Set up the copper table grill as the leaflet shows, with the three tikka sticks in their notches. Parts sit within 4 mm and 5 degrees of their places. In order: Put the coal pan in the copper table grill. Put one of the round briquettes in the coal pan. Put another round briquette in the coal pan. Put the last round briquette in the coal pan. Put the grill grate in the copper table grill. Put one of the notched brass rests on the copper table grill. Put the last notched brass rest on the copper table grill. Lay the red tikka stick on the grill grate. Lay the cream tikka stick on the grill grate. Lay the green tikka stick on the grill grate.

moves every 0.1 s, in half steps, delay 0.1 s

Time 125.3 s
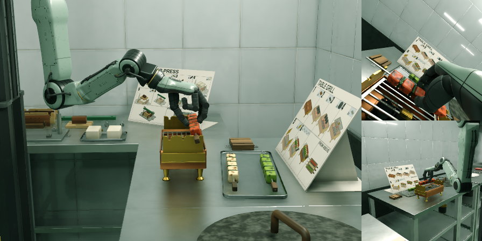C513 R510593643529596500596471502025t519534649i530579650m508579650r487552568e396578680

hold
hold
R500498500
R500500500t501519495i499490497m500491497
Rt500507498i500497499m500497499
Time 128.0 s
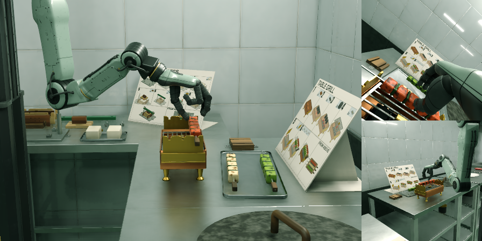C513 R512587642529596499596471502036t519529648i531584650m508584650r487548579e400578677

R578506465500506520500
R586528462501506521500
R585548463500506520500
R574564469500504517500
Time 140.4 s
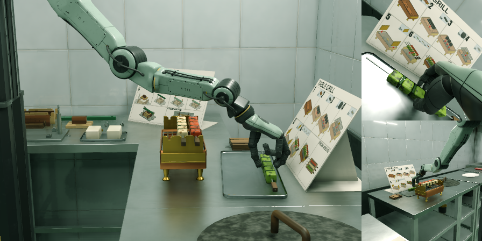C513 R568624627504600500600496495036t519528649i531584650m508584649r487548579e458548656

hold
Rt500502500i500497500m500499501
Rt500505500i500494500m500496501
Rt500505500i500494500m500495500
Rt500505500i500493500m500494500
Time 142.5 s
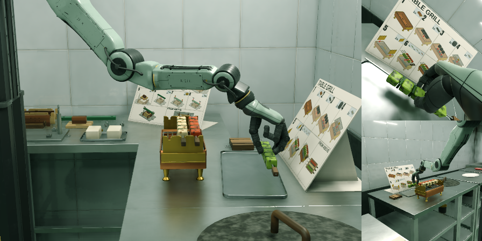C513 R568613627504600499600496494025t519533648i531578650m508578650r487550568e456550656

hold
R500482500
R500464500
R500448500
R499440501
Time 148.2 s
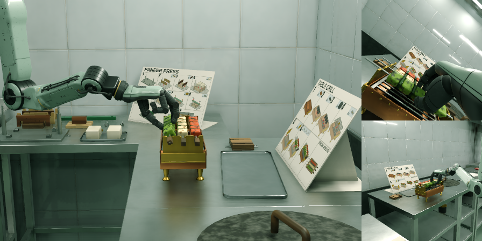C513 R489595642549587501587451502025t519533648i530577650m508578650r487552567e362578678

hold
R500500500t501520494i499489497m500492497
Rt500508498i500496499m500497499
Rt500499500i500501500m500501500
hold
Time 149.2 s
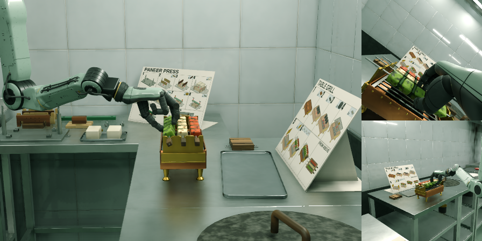C513 R489595642549587501587451502031t519530649i531581650m508581650r487552567e362578678

Rt500499500i500501500
R500498500
R503492500
R506482500
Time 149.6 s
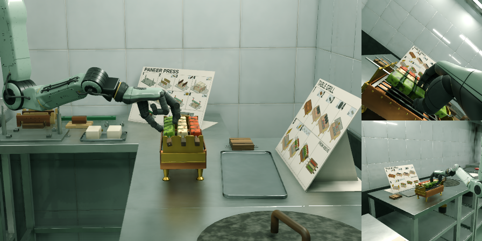C513 R489595642549587501587451502036t519528649i531583650m508583650r487552568e362578678

R507478501r500498503
R504478501r500498506
R503474500r500499506
R501468501r500499506
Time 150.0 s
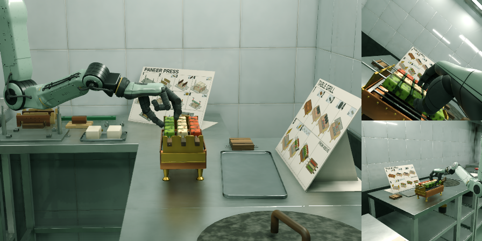C513 R490591642549587501587451502036t519528649i531583650m508583650r487550571e363578677

R500478500r500498505
Rr500499504
Rm500501500
R500500500
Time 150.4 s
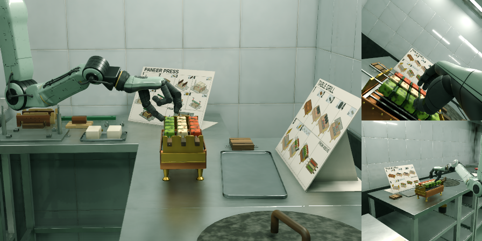C513 R490587642549587501587451502036t519528649i531583650m508583650r487548578e365578677

R500498500t500499500i500501500m500502500r500500501
R497486500t500496500i500505500m500505500
R492470503t500492500i500508500m500508500
R480448506t500490500i500510500m500509500
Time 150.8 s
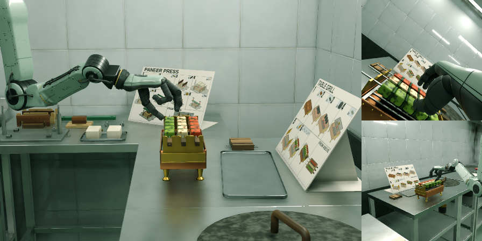C513 R490585642549587501587451502042t519526649i531586650m508587650r487549580e365578677

R466430508t500489500i500510500m500510500
R456422510t500489500i500511500m500510500
R452420511500502500500t500489500i500511500m500511500
R455422511t500490500i500510500m500510500
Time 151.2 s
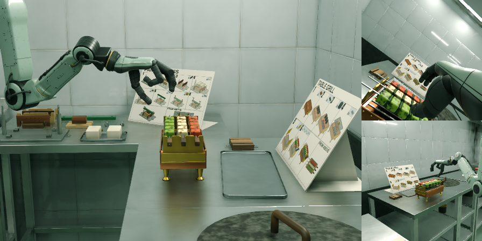C513 R482569644550587501587450501069t519512649i531600650m508600650r487549580e364578677

R460430511
R470448507
R479466504
R490482501
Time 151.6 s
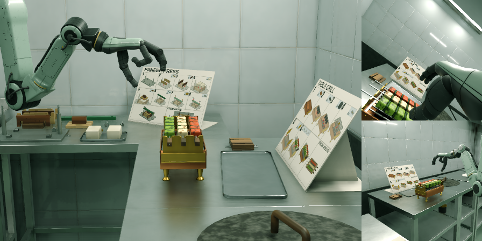C513 R474556646550587500587450501084t519504649i531608650m508608650r487549580e365578676

R499494501
hold
hold
hold
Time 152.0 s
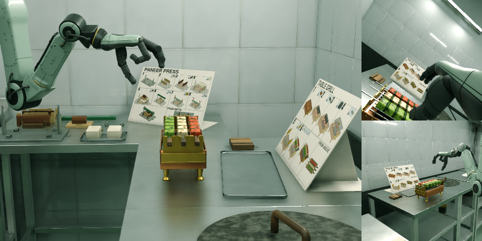C513 R473554646550587500587450501085t519504649i531608650m508608650r487549580e365578675

hold
hold
hold
hold
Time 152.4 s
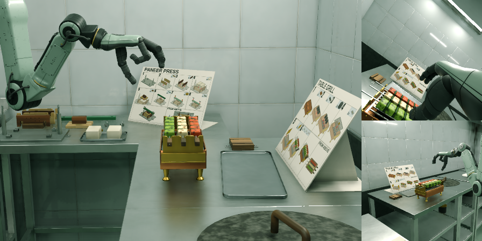C513 R473554646550587501587450501085t519504649i531608650m508608650r487549580e365578675

hold
hold
hold
hold
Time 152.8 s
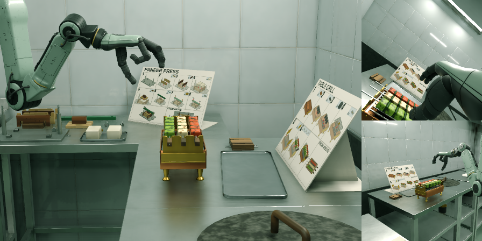C513 R473554646550587501587450501085t519504649i531608650m508608650r487549580e365578675

done
